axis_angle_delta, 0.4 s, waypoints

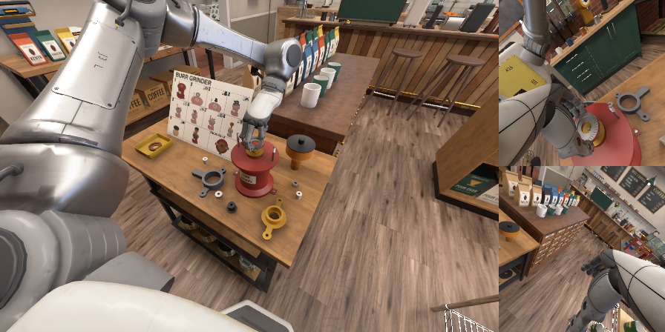R 406 -389 444, 0 0 -100, 100 0 0, 104, tips 9 -10 133, 25 112 135, 7 113 135, -11 113 131. L 541 205 205, -1 0 -100, 99 -14 -1, 51, tips 13 -15 134, 26 -83 135, 7 -83 135, -11 -47 60. Base. Head 25 45. Camera 128 33 546, 64 30 -71, 42 -91 0

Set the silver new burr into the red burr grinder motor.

right position: 0.0 0.0 0.0
left position: -0.1 0.0 -0.5; gripper: 3.7; thumb: 0.1 -1.1 -0.1; index: -0.1 0.5 -0.1; middle: 0.0 0.5 -0.1; ring: 0.0 0.0 0.0
base: 0.0 0.0 0.0
